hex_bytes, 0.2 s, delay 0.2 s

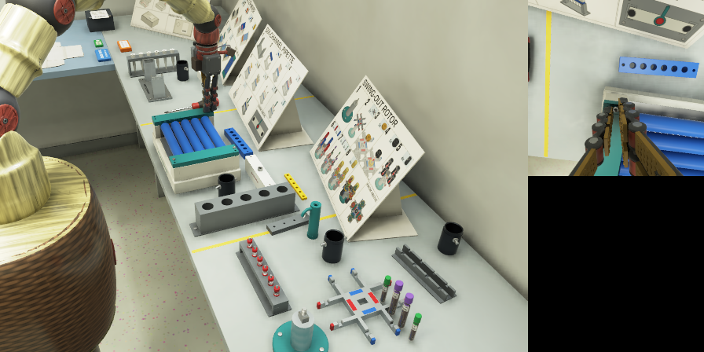R -159 762 1434, -2 100 -2, 55 -1 -84, 9. Base. Camera 886, 2 59 81, 100 -3 0

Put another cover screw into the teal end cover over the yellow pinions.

800800800800800800E33800800800
